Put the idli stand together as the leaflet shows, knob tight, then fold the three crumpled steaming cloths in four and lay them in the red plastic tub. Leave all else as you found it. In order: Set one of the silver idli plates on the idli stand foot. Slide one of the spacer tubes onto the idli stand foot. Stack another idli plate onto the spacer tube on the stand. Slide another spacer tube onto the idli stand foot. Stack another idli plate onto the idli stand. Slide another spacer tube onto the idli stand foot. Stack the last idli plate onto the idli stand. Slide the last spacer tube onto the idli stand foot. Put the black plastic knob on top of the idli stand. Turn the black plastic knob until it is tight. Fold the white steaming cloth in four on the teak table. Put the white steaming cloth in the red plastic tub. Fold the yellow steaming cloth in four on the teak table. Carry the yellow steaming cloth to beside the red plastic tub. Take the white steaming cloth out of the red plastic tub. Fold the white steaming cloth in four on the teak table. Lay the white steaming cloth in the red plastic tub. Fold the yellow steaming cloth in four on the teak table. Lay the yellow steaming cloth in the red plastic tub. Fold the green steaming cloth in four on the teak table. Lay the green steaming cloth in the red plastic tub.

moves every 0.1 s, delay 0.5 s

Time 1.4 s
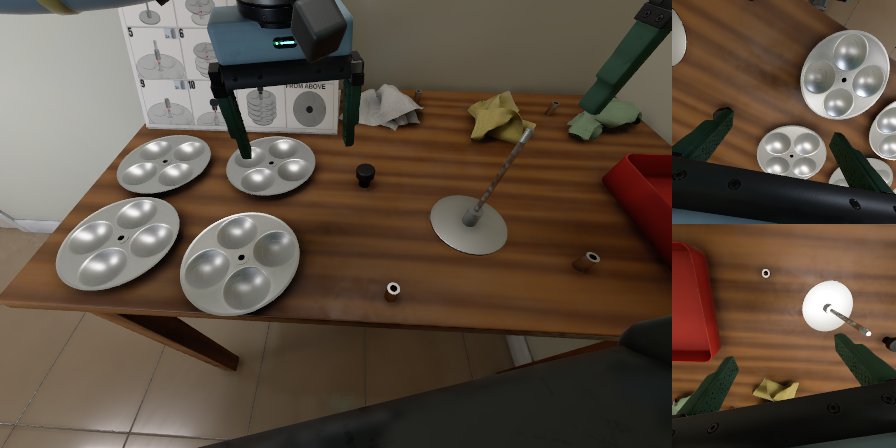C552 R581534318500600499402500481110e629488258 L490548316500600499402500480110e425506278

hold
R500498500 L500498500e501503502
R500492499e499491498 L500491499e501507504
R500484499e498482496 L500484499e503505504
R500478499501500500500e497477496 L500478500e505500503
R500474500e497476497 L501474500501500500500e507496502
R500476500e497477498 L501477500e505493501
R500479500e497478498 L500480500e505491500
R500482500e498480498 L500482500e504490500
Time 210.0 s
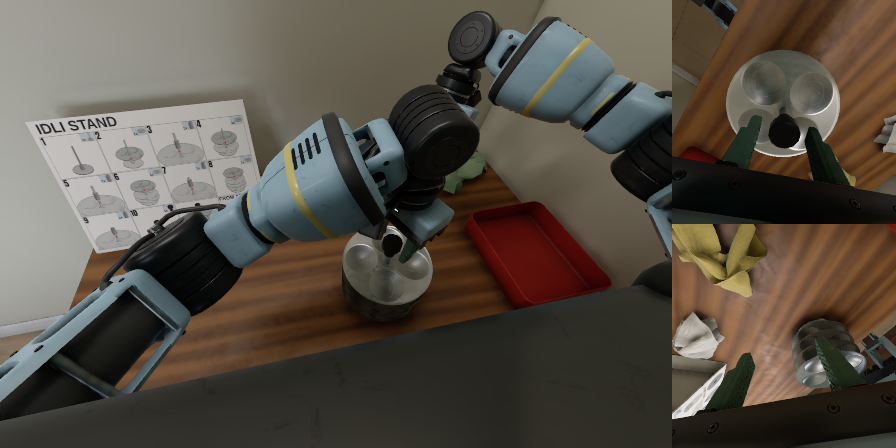C552 R542590357473591470575500433070e602546311 L525592309500600500441500580047e458567288

L501500500500500500493
hold
L500500500500500500493
L500500500500500500504
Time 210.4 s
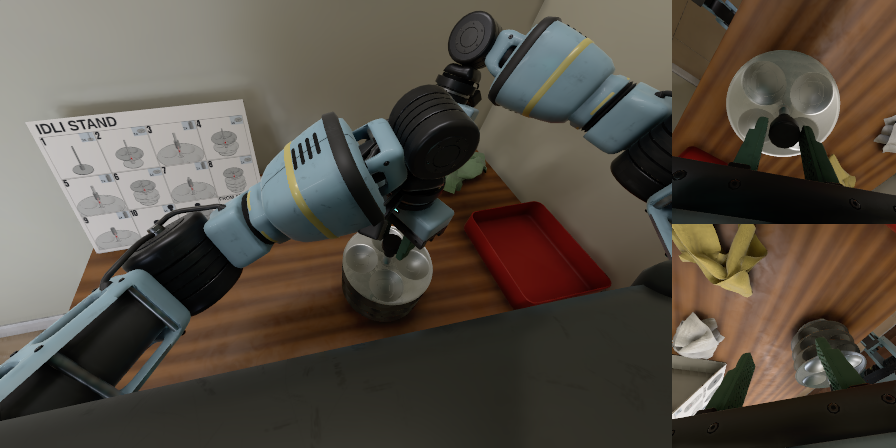C552 R542590357473591470575500433070e602546311 L525592309500600500441500580034e458567288

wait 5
L500500500500504500500
L500500500500518500500
L500500500500532500500
L501500500500539500500
L501500500500539501500
L501500500500539501500
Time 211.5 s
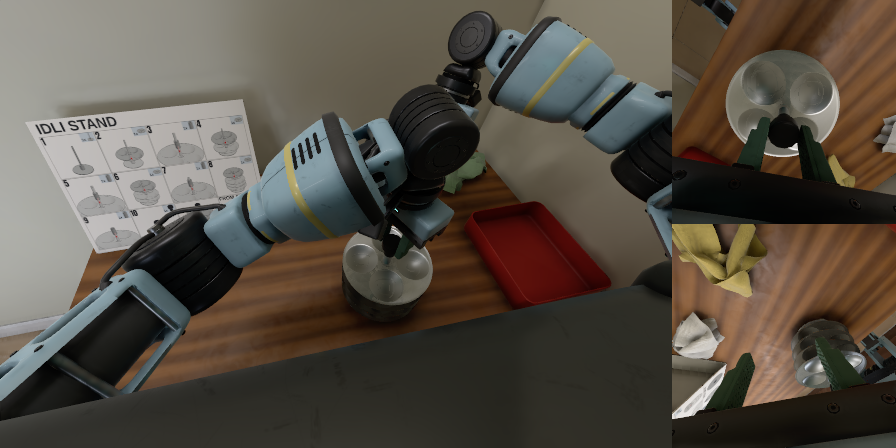C552 R542590357473591470575500433070e602546311 L525592309499600500443499582033e458567288

L500500500500539500500
L500500500499539500500
L500500500499539500500
L500500500500539500500
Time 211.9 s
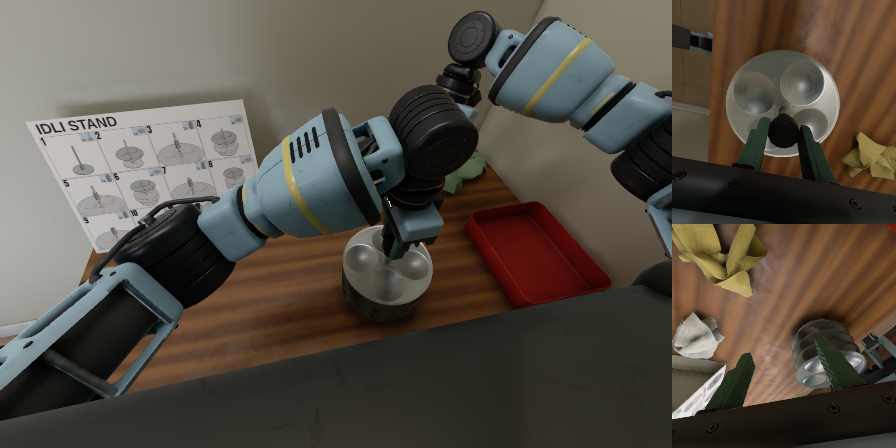C552 R542590357473591470575500433070e602546311 L525592309499600500493499600033e456563290

L500500500500539501500
L500500500500539501500
L500500500499539500500
L500500500499539500500
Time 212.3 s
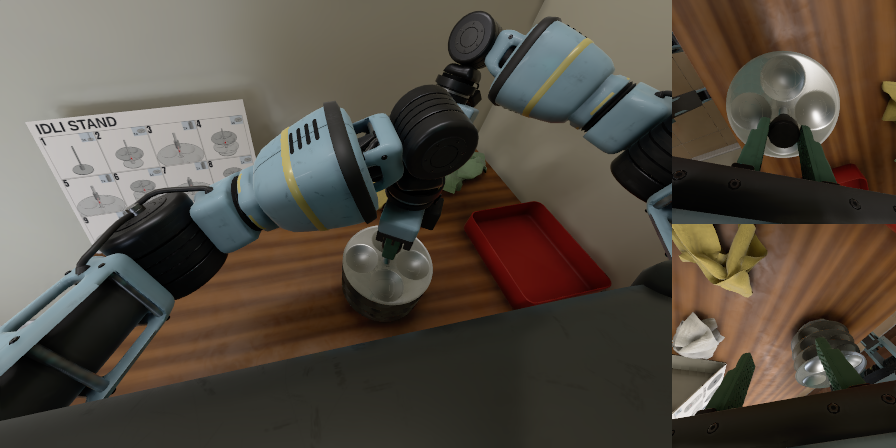C552 R542590357473591470575500433070e602546311 L525592309500600500550500586033e454560291

L500500500500539501500
L500500500500539501500
L500500500500540501500
L500500500500539501500
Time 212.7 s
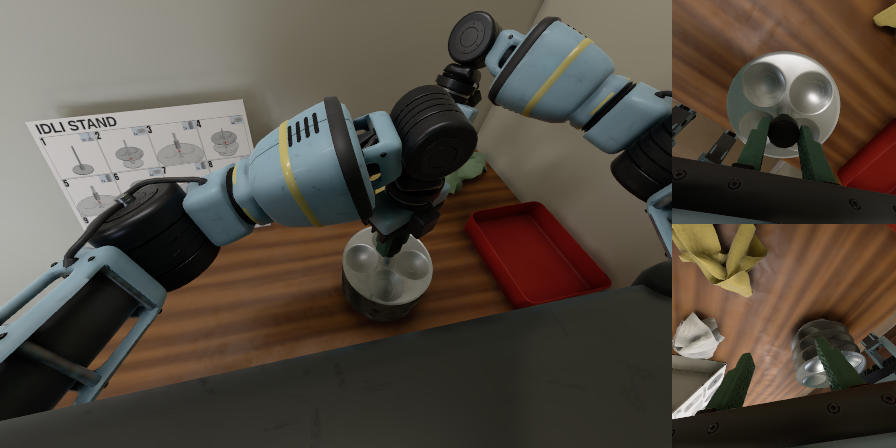C552 R542590357473591470575500433070e602546311 L525592310500600500590500543033e453557292

L500500500500538501500
L500500500500538501500
L500500500500539501500
L500500500500536501500
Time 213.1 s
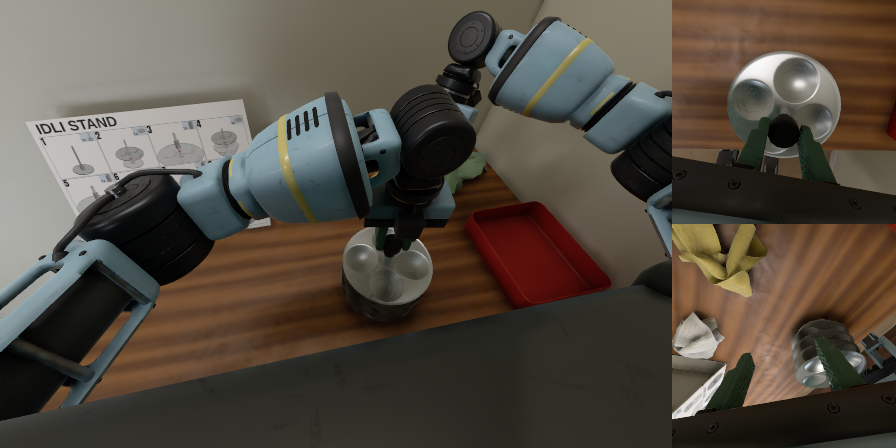C552 R542590357473591470575500433070e602546311 L525592309500600500599500484033e452555292

L500500500500521501500
L500500500500507500500
L500500500500501500500
hold
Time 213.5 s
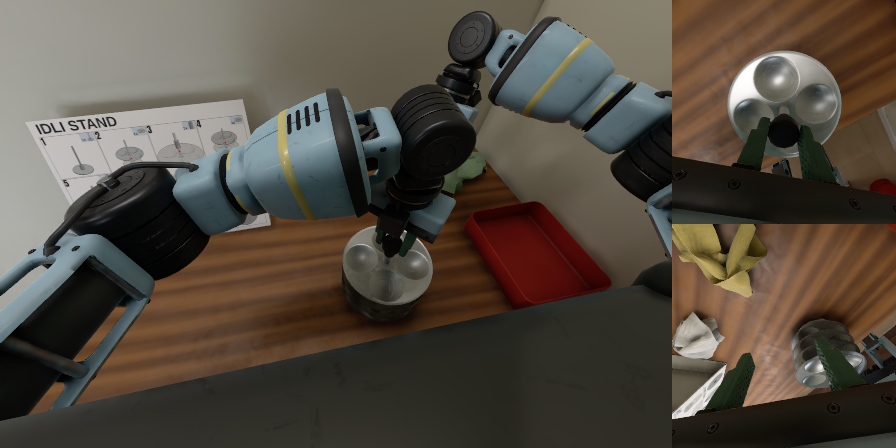C552 R542590357473591470575500433070e602546311 L525592309500600500573500432033e452553293

L500500500500500500518
hold
hold
hold
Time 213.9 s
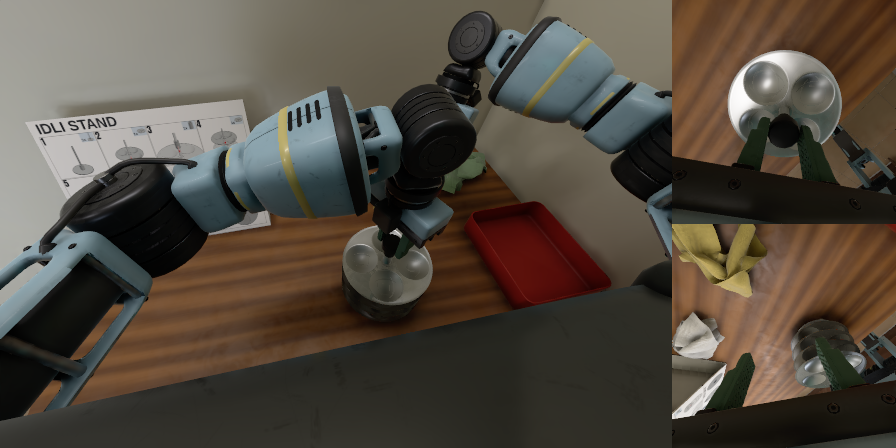C552 R542590357473591470575500433070e602546311 L525592309500600500559500419033e452552293

hold
hold
L500500500500495500500
L500500500500477500500
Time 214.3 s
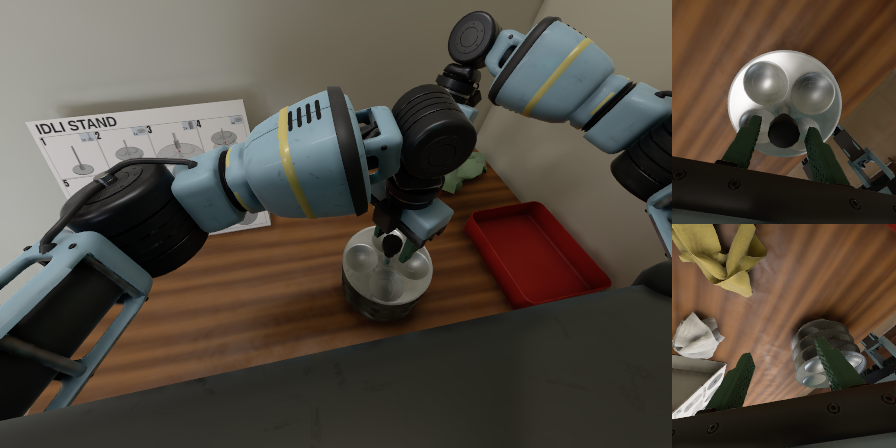C552 R542590357473591470575500433070e602546311 L525592309500600500559500419051e452552293

L500500500500460500500
L500500500500453499500
L500500500501451500500
L500500500501451500500
L500500499500452500500
L499501499500452500500
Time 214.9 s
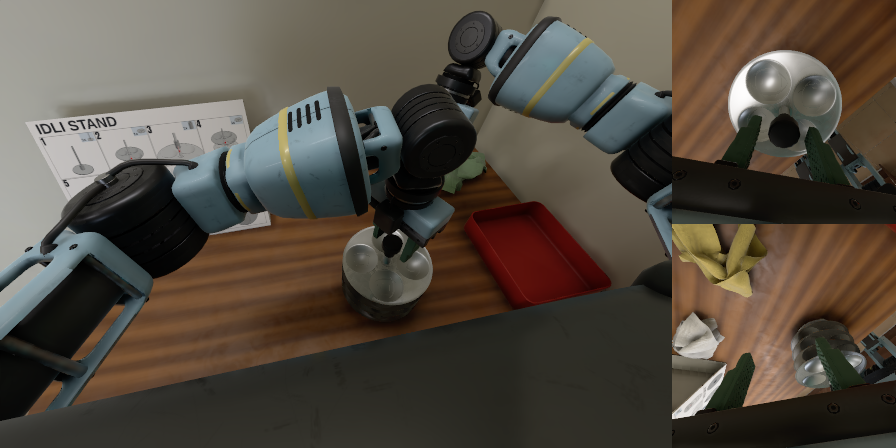C552 R542590357473591470575500433070e602546311 L525592309500600500576500435051e452553293

L500500500501451499500
L500500500500451499500
L500500501500451500500
L500500500500451500500
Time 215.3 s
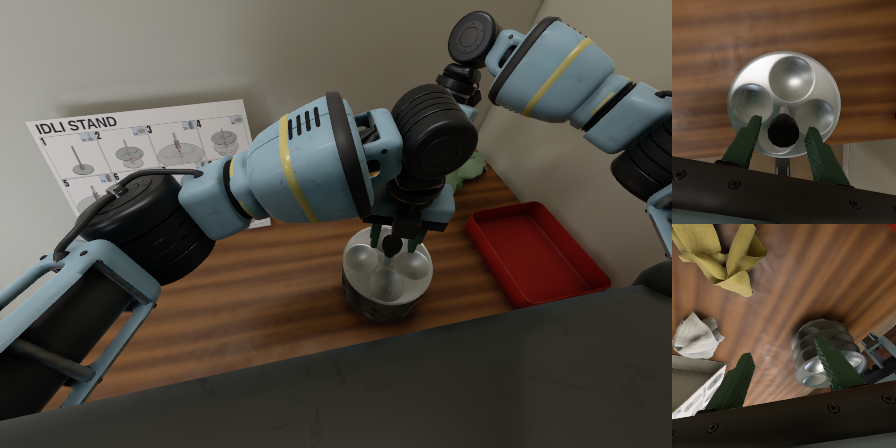C552 R542590357473591470575500433070e602546311 L525592309500600500600500504051e453557292

L501500500500451500500
L500501500500452500500
L500500500501452500500
L500500499501451500500
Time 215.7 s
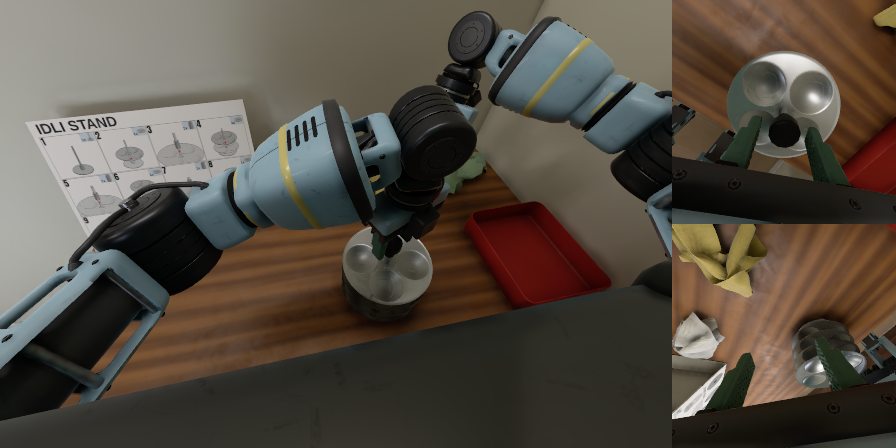C552 R542590357473591470575500433070e602546311 L525592309500600500571499571051e454561291

L500500500500451500500
L500500500500459499500
L500500500500478500500
hold
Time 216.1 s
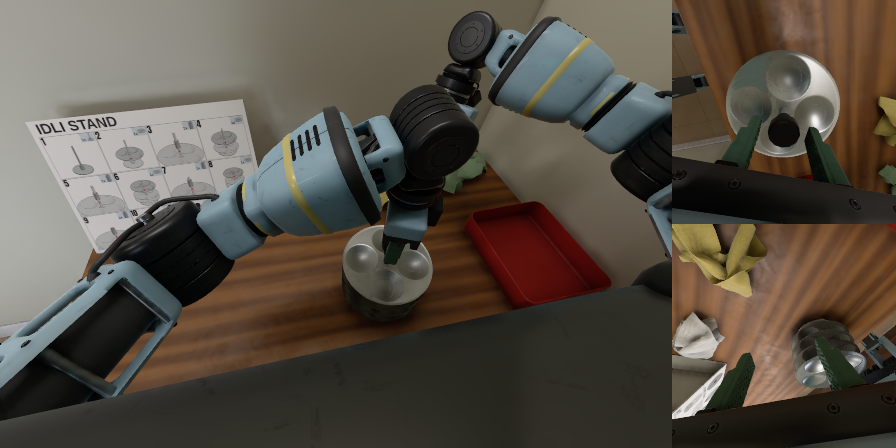C552 R542590357473591470575500433070e602546311 L525592310500600500504500600051e457565289

L500500500500500500500
hold
L499500500
hold
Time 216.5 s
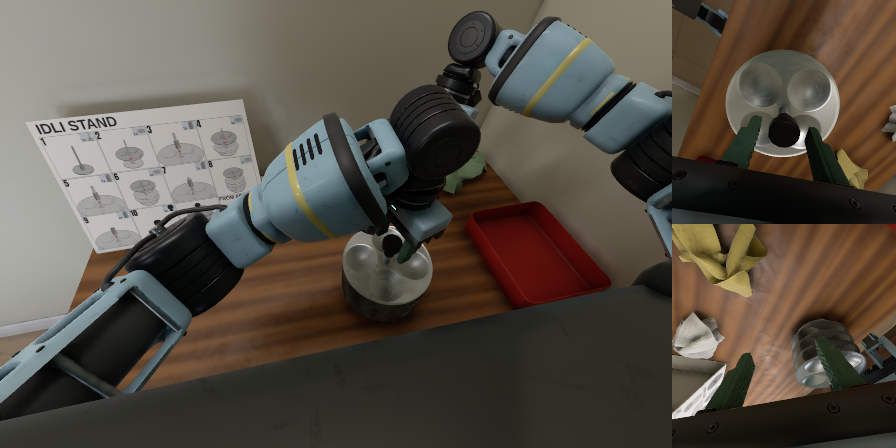C552 R542590357473591470575500433070e602546311 L525592309499600500442499582051e458567288

hold
hold
L500500500500500500493
hold
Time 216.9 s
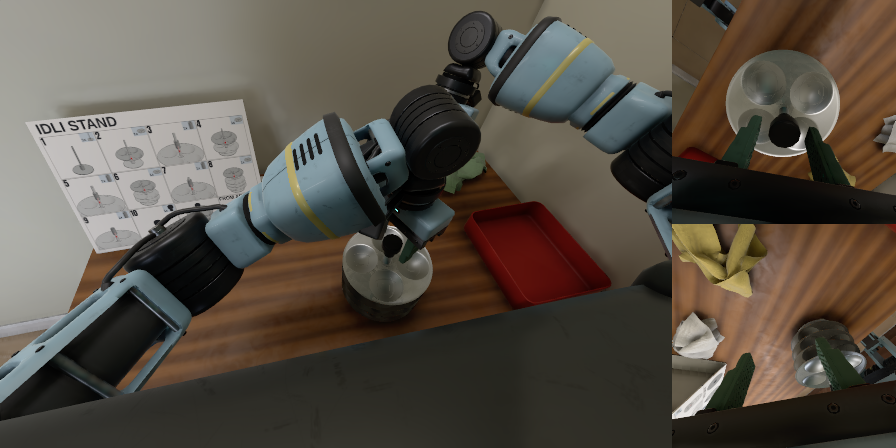C552 R542590357473591470575500433070e602546311 L525592309499600500441499581051e458567288

L500500500500500500493
L500500500500500500493
L500500500500500500493
L500500500500500500493
L500500500500500500493
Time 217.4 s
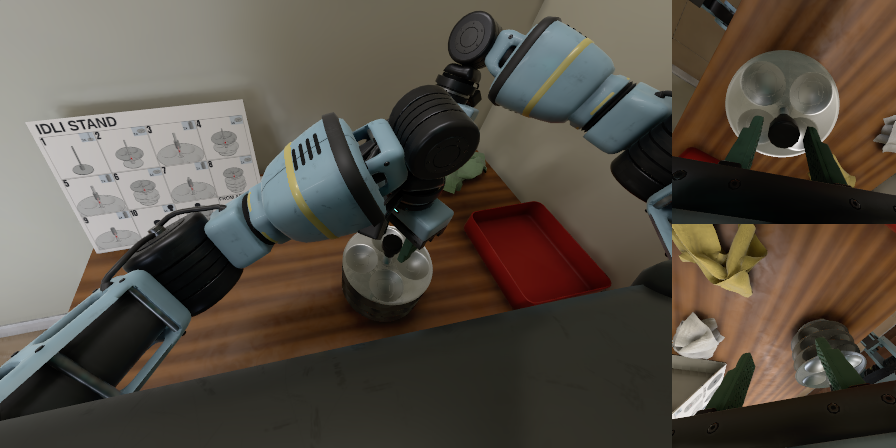C552 R542590357473591470575500433070e602546311 L525592309499600500441499581044e458567288

hold
L500500500500500500493
L500500500500500500504
hold
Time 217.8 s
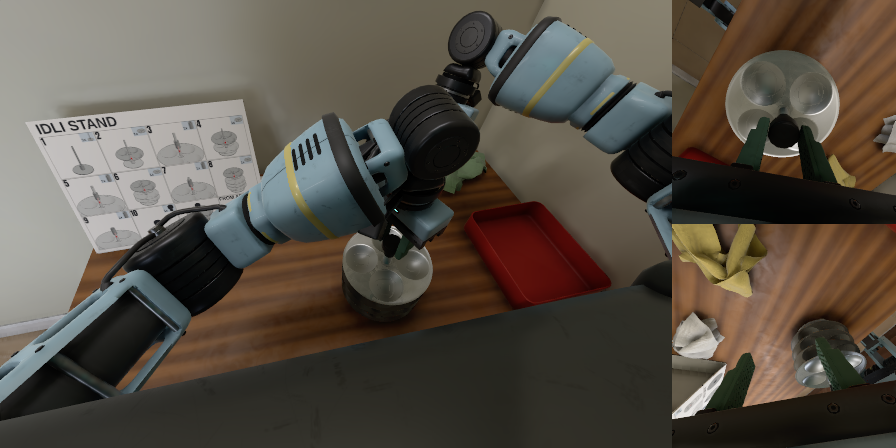C552 R542590357473591470575500433070e602546311 L525592309499600500441499581033e458567288

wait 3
L500500500500506500500
L500500501500522500500
L500500501500534500500
L500500501500538500500
L500500500500539500500
L500500500500539501500
L500500500500539501500
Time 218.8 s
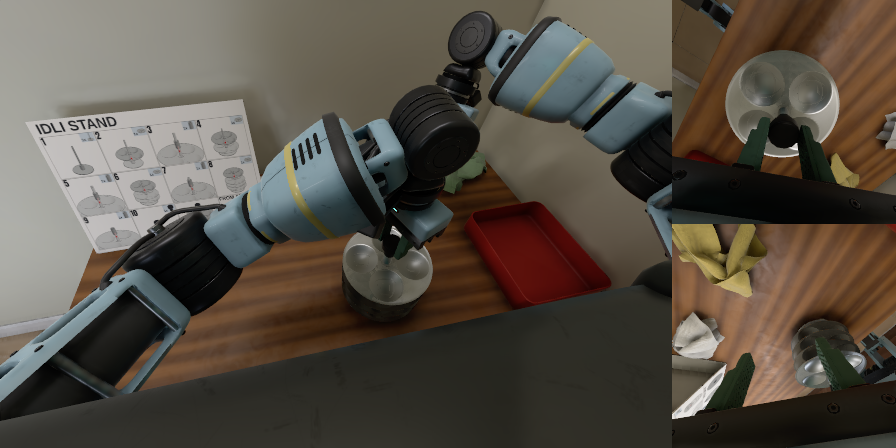C552 R542590357473591470575500433070e602546311 L525592309499600500454499589033e457566288

L500500500500539500500
L500500500499539500500
L500500500499539501500
L500500500500539501500
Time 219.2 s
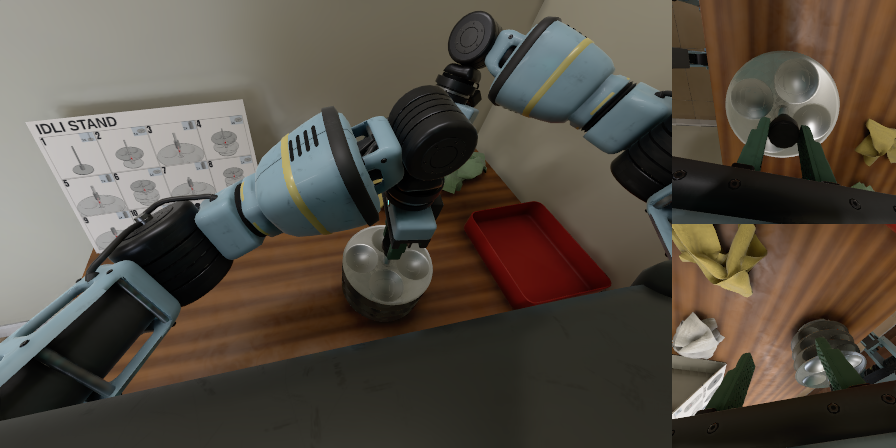C552 R542590357473591470575500433070e602546311 L525592309500600501512499599033e455563290

L500500500500539500500
L500500500499539500500
L500500500499539501500
L500500500500539501500
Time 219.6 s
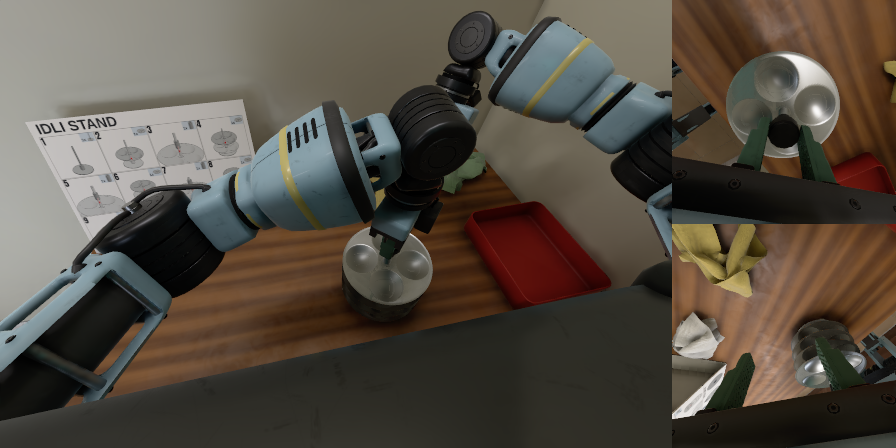C552 R542590357473591470575500433070e602546311 L525592310500600501565499576033e454559291

L500500500500539501500
L500500500500539501500
L500500500500539501500
L500500500500539501500
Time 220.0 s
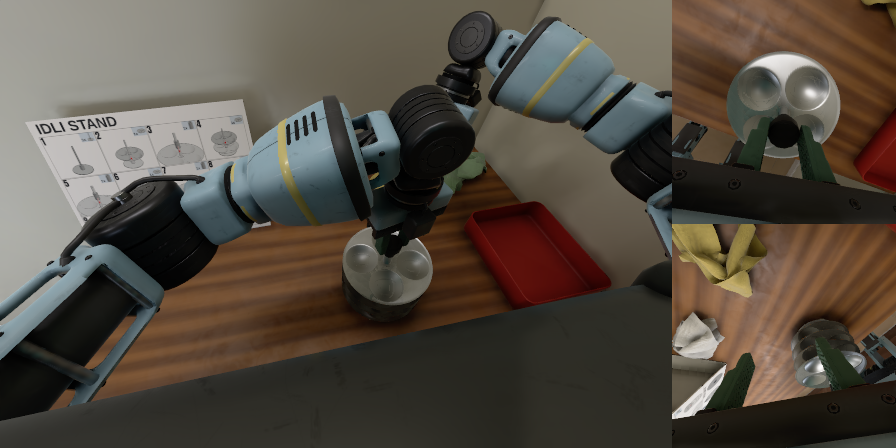C552 R542590357473591470575500433070e602546311 L525592310500600500597499526033e453557292

L500500500500539501500
L500500500500539501500
L500500500500533500500
L500500500500517500500
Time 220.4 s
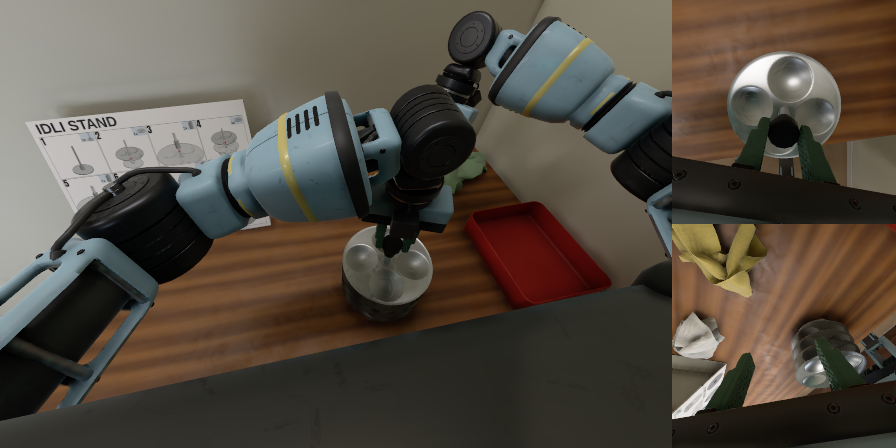C552 R542590357473591470575500433070e602546311 L525592310500600500594500467033e452554292

hold
hold
L500500500500500500518
hold
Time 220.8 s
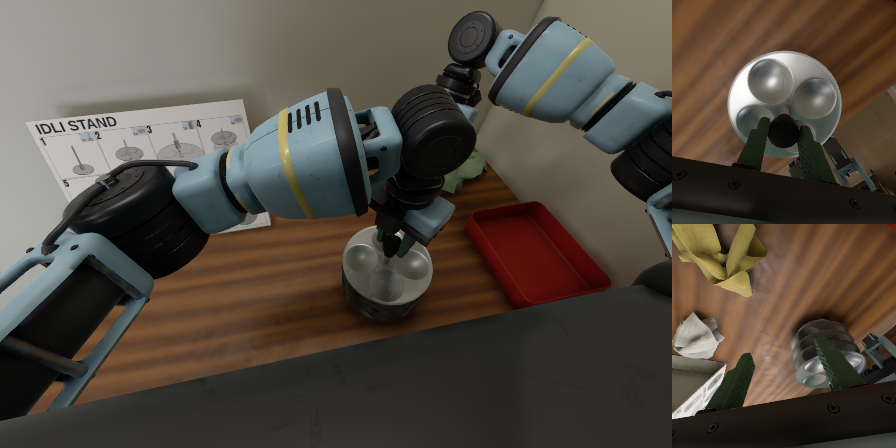C552 R542590357473591470575500433070e602546311 L525592310500600500562500422033e451552293

hold
hold
hold
hold
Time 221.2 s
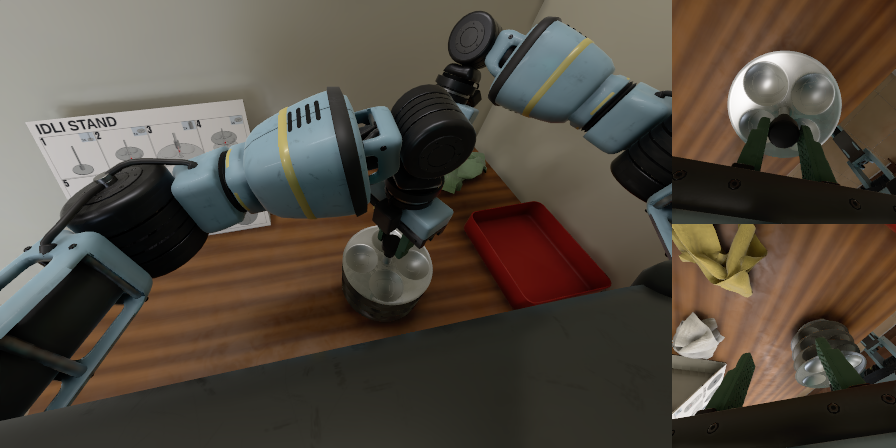C552 R542590357473591470575500433070e602546311 L525592309500600500559500419032e451552293

L500500500500492500500
L500500500500473500500
L500500500500458500500
L500500500500452500500
L500500500501451500500
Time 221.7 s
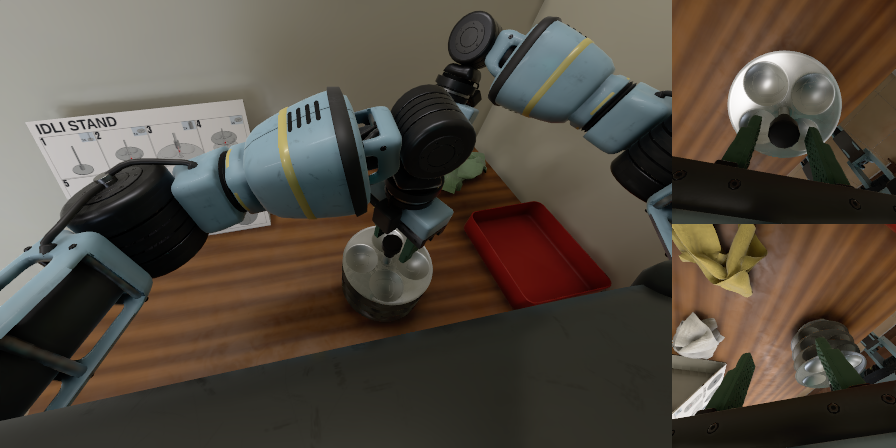C552 R542590357473591470575500433070e602546311 L525592310500600500559500419050e451552293

L500500499501451499500
L500501499500451499500
L499501500500452500500
L500500501500452500500
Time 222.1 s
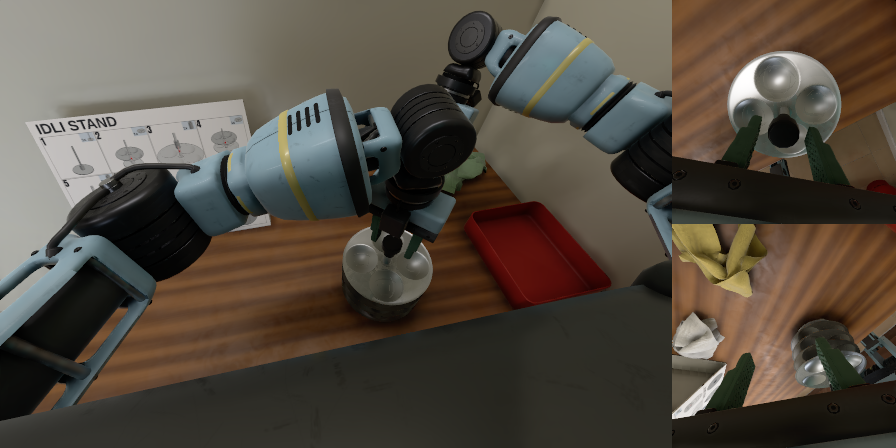C552 R542590357473591470575500433070e602546311 L525592310500600500593500462051e452554292

L500500500500452500500
L500500500500451500500
L500500500501451500500
L500500500501451500500
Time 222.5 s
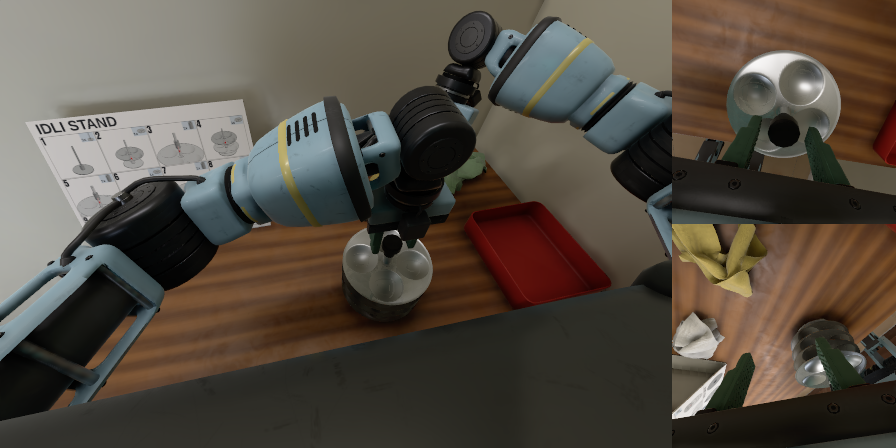C552 R542590357473591470575500433070e602546311 L525592309500600501593499536051e453558291

L500500499500452500500
L500500500500452500500
L500500500500451500500
L500500500500452499500
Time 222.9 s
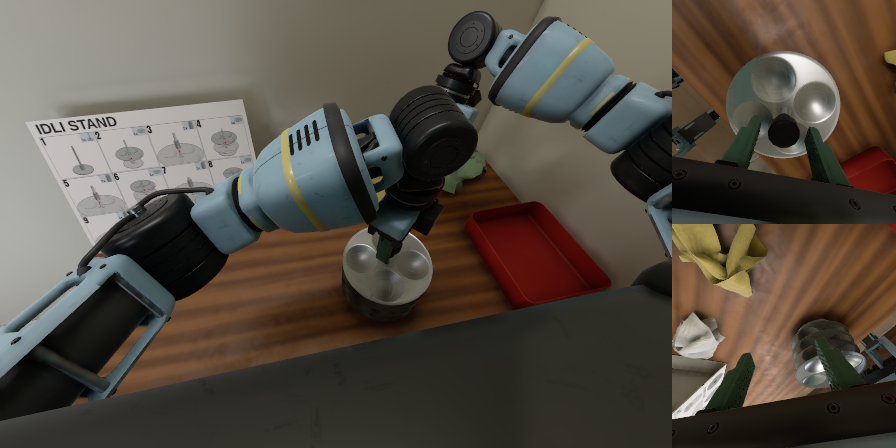C552 R542590357473591470575500433070e602546311 L525592310500600501544499590051e455562290

L500500500501462500500
L500500500500482500500
hold
L499500500500500500500
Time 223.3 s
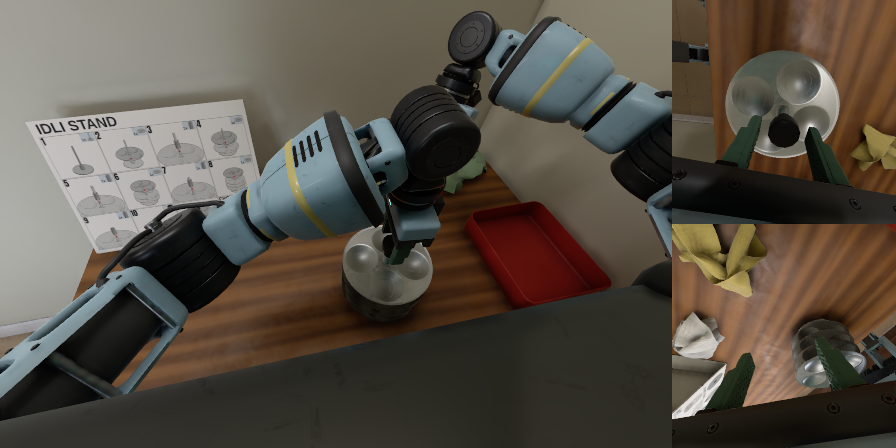C552 R542590357473591470575500433070e602546311 L525592309499600500472500596051e458567288

hold
hold
hold
L500500500500500500493
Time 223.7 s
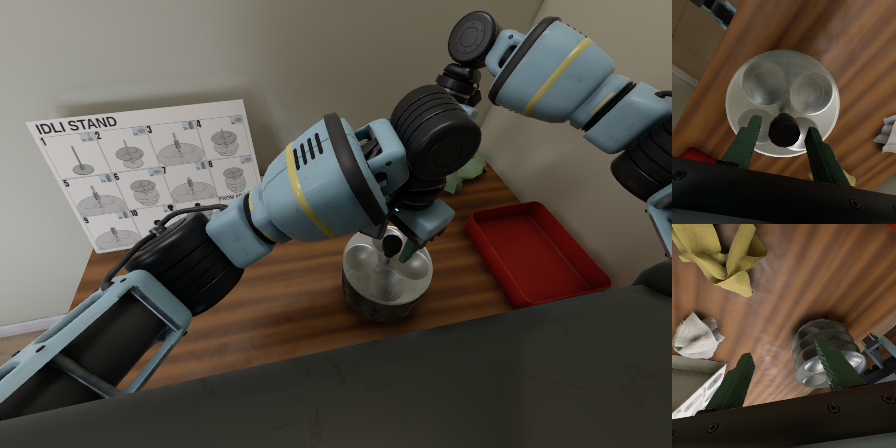C552 R542590357473591470575500433070e602546311 L525592309499600500441500580050e458567288

hold
L500500500500500500493
L500500500500500500493
L500500500500500500493
L500500500500500500493
